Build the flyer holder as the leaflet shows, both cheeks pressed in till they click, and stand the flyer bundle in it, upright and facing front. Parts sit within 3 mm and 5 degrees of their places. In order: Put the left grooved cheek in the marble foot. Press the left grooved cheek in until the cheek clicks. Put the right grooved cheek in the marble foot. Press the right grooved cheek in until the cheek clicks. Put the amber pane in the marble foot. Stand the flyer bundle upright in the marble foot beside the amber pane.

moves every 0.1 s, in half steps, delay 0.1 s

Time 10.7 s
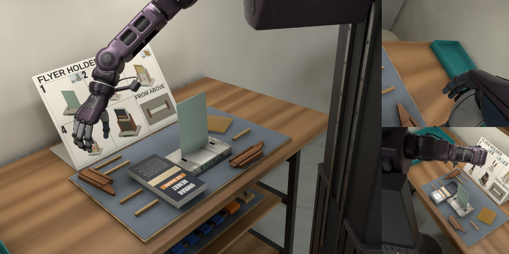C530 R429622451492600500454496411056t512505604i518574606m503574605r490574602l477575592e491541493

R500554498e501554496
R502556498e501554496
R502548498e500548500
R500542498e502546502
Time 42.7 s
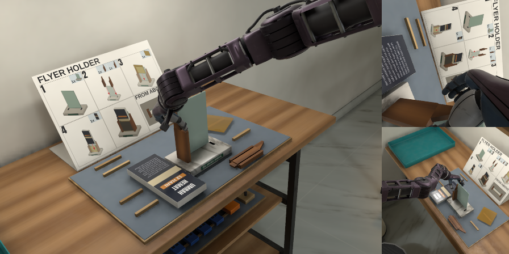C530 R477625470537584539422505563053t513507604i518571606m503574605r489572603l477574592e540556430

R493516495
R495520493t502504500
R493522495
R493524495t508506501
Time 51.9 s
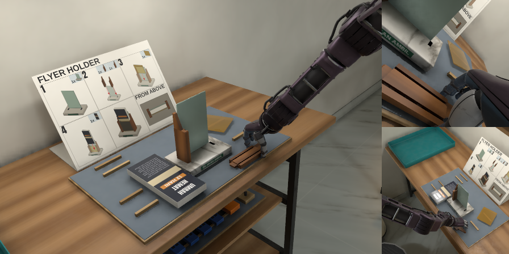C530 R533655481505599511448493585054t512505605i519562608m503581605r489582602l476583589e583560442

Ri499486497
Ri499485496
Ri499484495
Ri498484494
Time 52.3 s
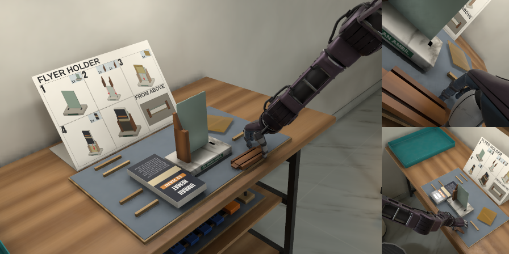C530 R533655481505599511448493585054t512500604i518552606m503582605r489582602l477583589e583560442

Ri498484494
hold
hold
R500498498t501505501i500492497
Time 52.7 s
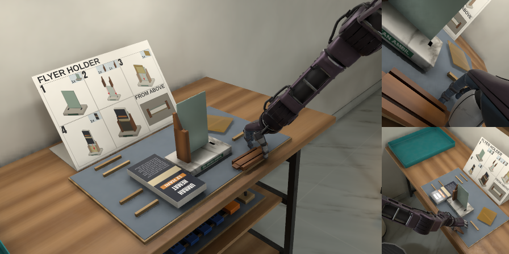C530 R533655481505599511448493585055t511497604i517548606m503582605r489582602l477583589e583560442

R500492498
R495470495
R489446492
R484432487t500507501
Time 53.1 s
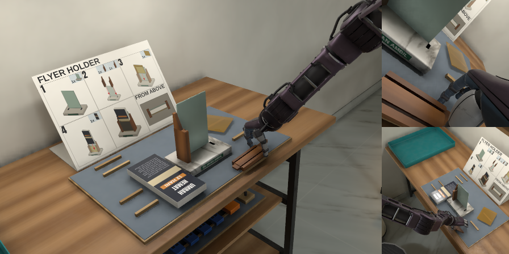C530 R532651481505599511448493585057t512495604i518547605m503582605r489582602l477583589e584559443

R482426485t500504501i499496499
R477426480
R469424477
R464422472
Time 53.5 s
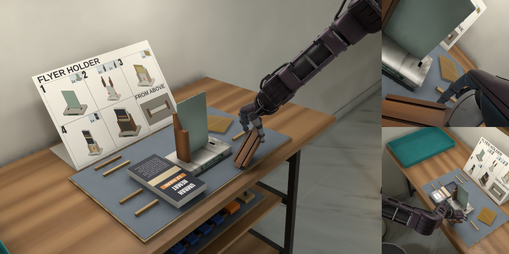C530 R529637478505599511448493585057t511495604i517548606m503582605r489582602l477583589e588550447

R466426472e502466511
R477450480e497476508
hold
hold
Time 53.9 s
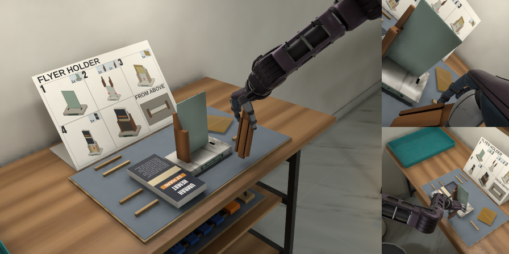C530 R523625474505599511448493585057t511495604i517548606m503582605r489582602l477583589e589544449

hold
hold
R506492475493504509500
R512484449485506518500
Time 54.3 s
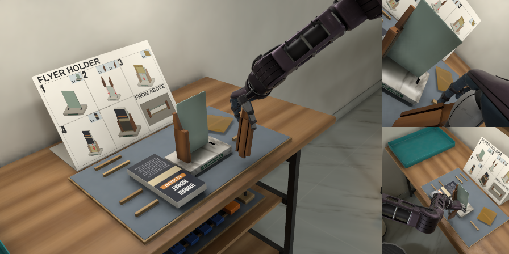C530 R523625474505599511448493585057t511495604i517548606m503582605r489582602l477583589e589544449

R518482428480510525500
R519484416480510525500
R521488408482510525500
R519492404482508523500
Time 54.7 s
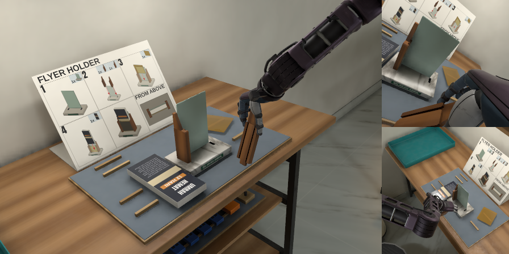C530 R526622460489599499454496589057t511495604i517548606m503582605r489582602l477583589e595540449

R519496404484508522500
R516496409487506518500
R510498439492504513500
hold
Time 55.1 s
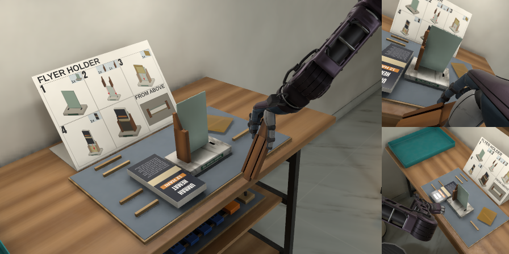C530 R529621441474596490459498591057t511495604i517548606m503582605r489582602l477583589e599540448

hold
R500500500
hold
B502498500
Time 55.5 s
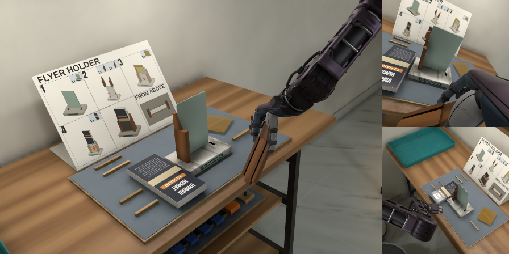C530 R529621440473596489460499591057t511495604i517548606m503582605r489582602l477583589e599540448

B506491500
B512481500
B519470500
B525461500
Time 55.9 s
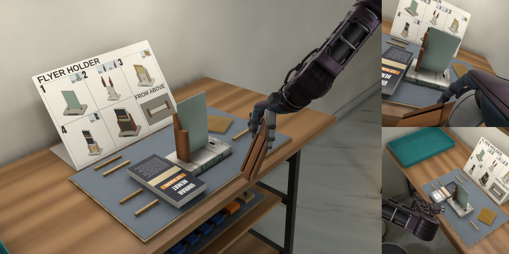C530 R528621445473596490460498591057t511495604i517548606m503582605r489582602l477583589e599540452

B530453500
B533448500
B536445500
B537443500
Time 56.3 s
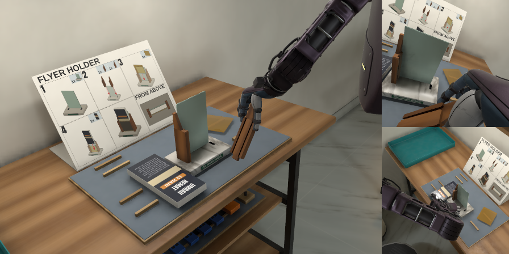C530 R524621469473596489460499591057t511495604i517548606m503582605r489582602l477583589e594540473

B535445500
B534447500
B530453500
B527459500
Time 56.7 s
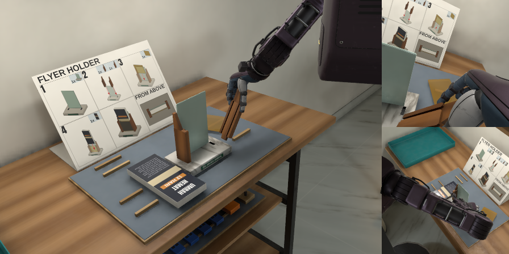C530 R518621495473596489460499591057t511495604i517548606m503582605r489582602l477583589e589540499

B521467500
B515477500
B507488500
hold
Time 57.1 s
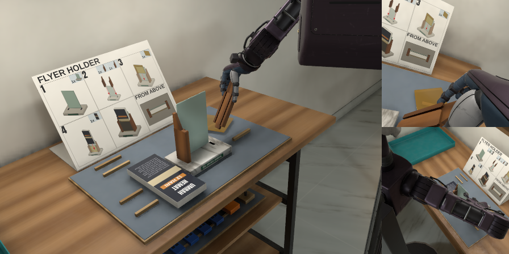C530 R515621509473596489459499591057t511495604i517548606m503582605r489582602l477583589e586540516

hold
hold
hold
hold
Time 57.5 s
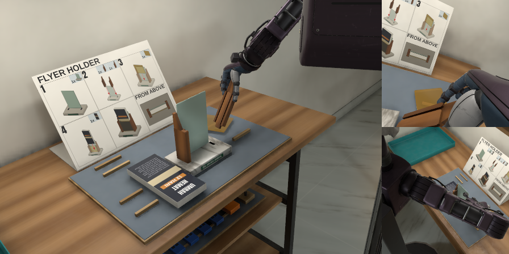C530 R516621508473596490459498591057t511495604i517548606m503582605r489582602l477583589e586540517

hold
hold
hold
R509500459496502510500
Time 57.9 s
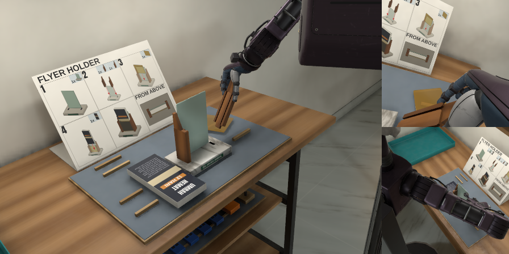C530 R516621509473596489460499591057t511495604i517548606m503582605r489582602l477583589e586540517

R516504428494502515500
R504512426494502515500
R486516451
R481512477
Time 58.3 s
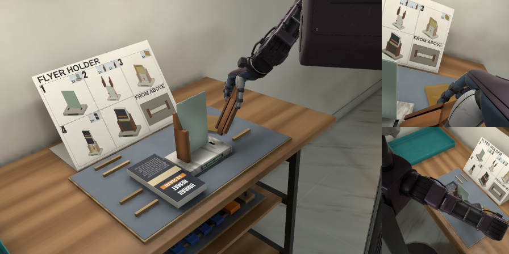C530 R517622498465593487461498592057t511495604i517548606m503582605r489582602l477583589e586543516

R489504492
hold
hold
hold
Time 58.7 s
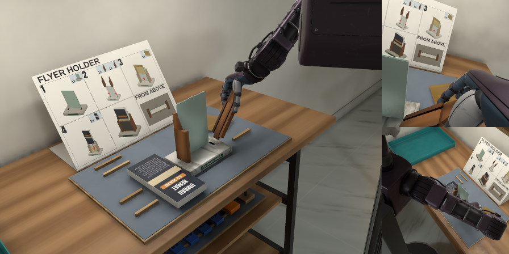C530 R515624496465593487461498592057t511495604i517548606m503582605r489582602l477583589e584547515

R484506499507508491500
R470510499513516484500
R463508492510518489500
R465502488502514500500
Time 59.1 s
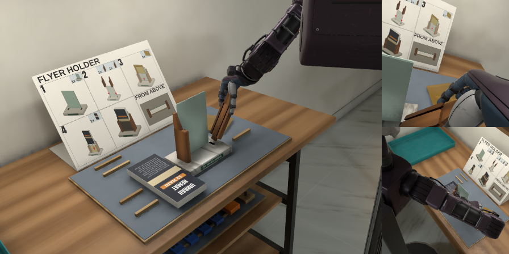C530 R511625497470595494467496594057t511495604i517548606m503582605r489582602l477583589e580551514

R472498485494508511500
R476496484491504521500
R478496484488500526500
R476496486488500526500
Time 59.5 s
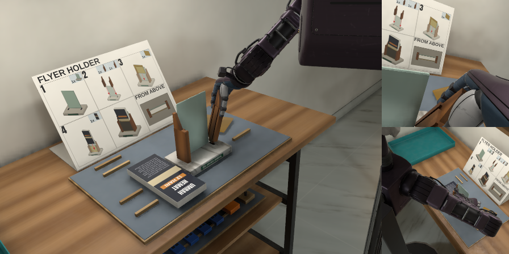C530 R506625494461592492472497596057t511495604i517548606m503582605r489582602l477583589e577556513

R477496490488500524500
R479496491491498521500
R485498496492494515500
R490500500494488509500
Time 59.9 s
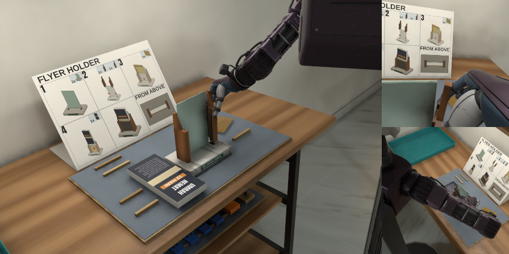C530 R501624492448584485472500596057t511495604i517548606m503582605r489582602l477583589e578557512

R493500503497476506500
R495500503499468504500
R495500503499462504500
R496500501498464502500
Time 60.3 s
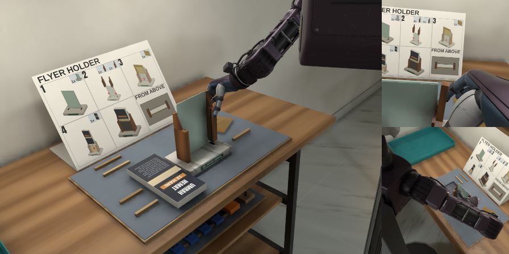C530 R500624493448581474456500590058t511494604i517547606m503582605r489582602l477583589e580554513

R498498502498476500500
R498498500
hold
hold
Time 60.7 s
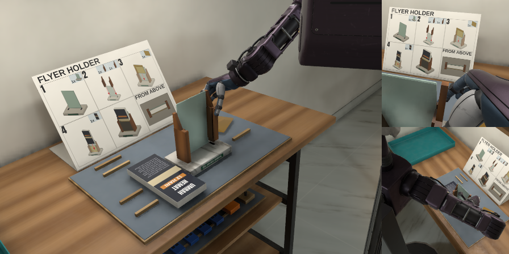C530 R500624493452581466444501583058t511494604i517547606m503582605r489582602l477583589e582550514

hold
R497506495504502499500e490504500
R495514493507502497500
R495516493507502497500
R499516496
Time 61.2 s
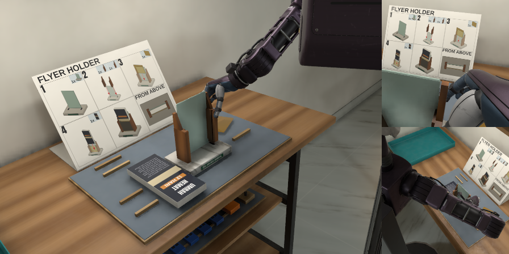C530 R499626492453582469444499583058t511494604i517547606m503582605r489582602l477583589e580551514

R500518498
R500518498
R498512498
R498504498
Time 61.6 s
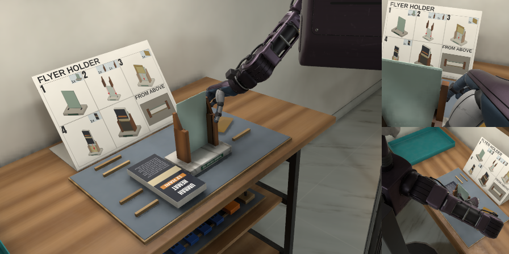C530 R499629492453583470445499583058t511494604i517547606m503582605r489582602l477583589e579554513

hold
hold
R505500493498496500500t501503501i500499500m500490500r500490500l500491503
R512498488496490499500t501511502i500495498m500498500r500478500l500479503
R519496485494488501500t501519502i500490496m500498500r500479500l500480502
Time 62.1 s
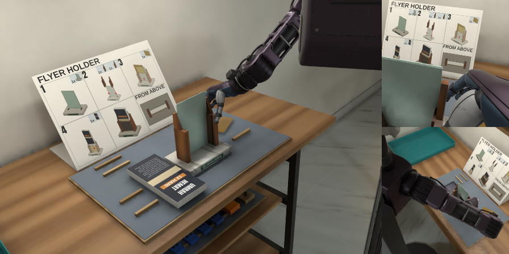C530 R500629492453583468443500582055t512495604i517549606m503577606r489576603l477577591e579554513

R519494483492488501500t501515501
R514482486t500507501i499486496m500501500
R507470493498496502500t501503500i498487496
R495468503t502501500i498488497m500502500
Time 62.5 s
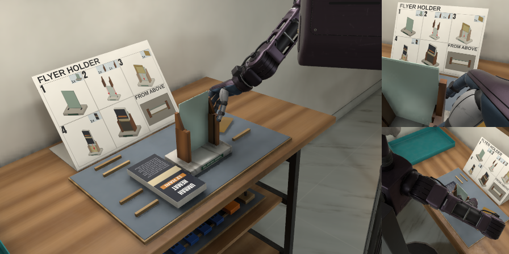C530 R502627490455581462438502579051t511502605i519554607m503578606r489559603l477560592e582551514

R486478512i499488496
R483494516t501505501i500488496
R486508514t501508501i500489496
R492516513t501517502m500499500
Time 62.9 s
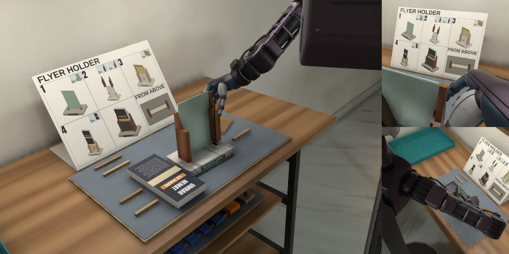C530 R501624492455581462438502578056t512494604i518546605m503580606r489559603l477560592e582548515

R496520512t501527502i499491497m500496500
R500522512t500528502
R500520512t500525501i498490496m500498500
R502522512t498520501i499491496m500501500
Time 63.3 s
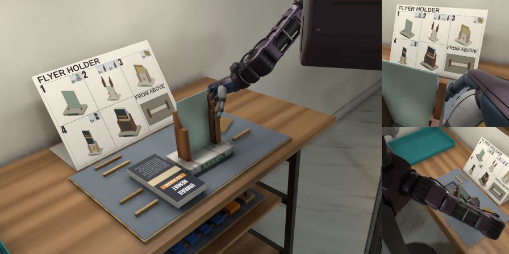C530 R501627493455580461438502578053t514495604i518547606m503576606r489559603l477560592e582550514

R500522514t496514501i499493497m500502500
R498518512t495512501i500495498m500503500
R496510510t495510501i499497499m500503500
hold
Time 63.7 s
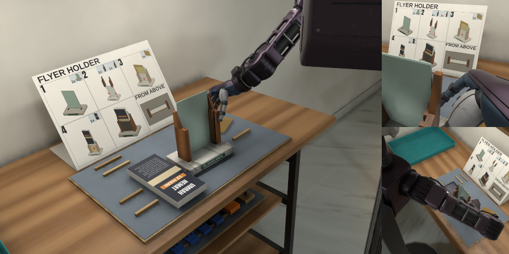C530 R502630494455580461438503578056t514493604i518546605m503579606r489559603l477560592e582551514

Rt496515502i500496499m500500499
Rt496520502i500494498m500498500
R492488501t496519502
R487464494
R485456490t497517502
